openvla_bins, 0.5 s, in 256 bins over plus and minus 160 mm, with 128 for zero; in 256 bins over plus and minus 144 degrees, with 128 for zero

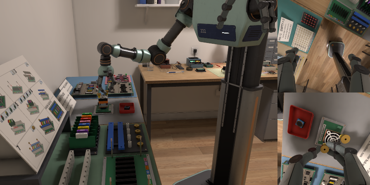R -181 -12 1297, 0 94 33, -90 14 -41, 13, tips 0 -15 145, 12 14 146, -12 15 146. L 272 -178 600, 1 94 33, -48 -29 83, 126, tips 0 75 145, 12 -74 147, -12 -74 147. Base. Camera 526, 0 -94 -33

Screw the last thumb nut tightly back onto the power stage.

128 129 126 128 179 146 0 128 128 128 128 128 128 128 128 128 128 128 128 128 128 128 255 128 128 128 128 128 128 128 128 128 128 128 128
